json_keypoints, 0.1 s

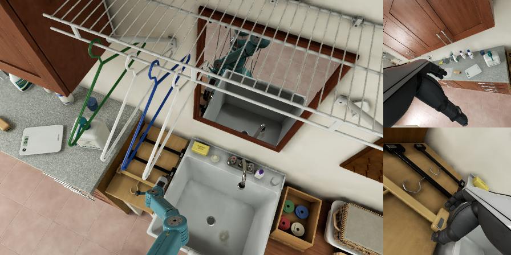R 464 -408 828, 4 5 -100, 71 -70 0, 68, tips 15 6 125, 21 88 125, 4 88 125. L 352 241 1743, 0 0 -100, -100 0 0, 96, tips 15 12 123, 21 -106 124, 4 -106 125. Camera 63 -412 2272, 43 -17 -89, -34 -94 2
{"right": {"points": [458.8, -413.5, 947.9, 432.8, -377.3, 828.2, 495.1, -438.8, 828.1], "thumb": [14.7, 5.5, 124.6], "index": [21.1, 88.2, 125.4], "middle": [4.1, 88.0, 125.3]}, "left": {"points": [351.7, 241.0, 1862.5, 293.6, 240.7, 1742.5, 409.6, 240.7, 1742.5], "thumb": [15.1, 11.9, 123.1], "index": [21.2, -105.6, 124.3], "middle": [4.1, -106.2, 125.3]}}

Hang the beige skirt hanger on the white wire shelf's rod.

{"right": {"points": [458.7, -413.4, 935.9, 432.7, -377.2, 816.1, 495.3, -439.0, 816.1], "thumb": [14.7, 5.0, 124.4], "index": [21.1, 88.7, 125.2], "middle": [4.1, 88.1, 125.3]}, "left": {"points": [351.5, 240.9, 1862.6, 293.5, 240.6, 1742.6, 409.5, 240.6, 1742.5]}}
